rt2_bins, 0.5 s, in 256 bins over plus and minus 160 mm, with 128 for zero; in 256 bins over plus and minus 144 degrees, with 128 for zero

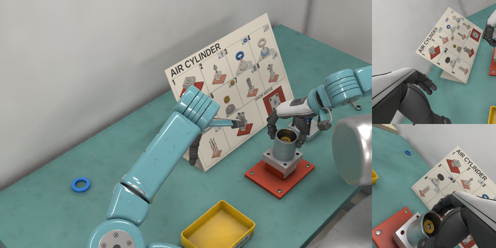R 515 -99 129, 0 0 -100, 91 40 0, 51, tips 16 12 124, 24 79 126, 6 77 125. L 526 191 231, 0 0 -100, -96 28 0, 63, tips 15 -8 125, 21 -86 126, 4 -86 126. Base. Camera -159 618 1005, 64 -40 -66, -52 -85 0

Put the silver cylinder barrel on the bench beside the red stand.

0 124 147 186 128 128 128 160 128 128 128 128 128 128 128 128 128 128 128 128 128 128 128 86 128 128 128 128 128 128 128 128 128 128 128 128
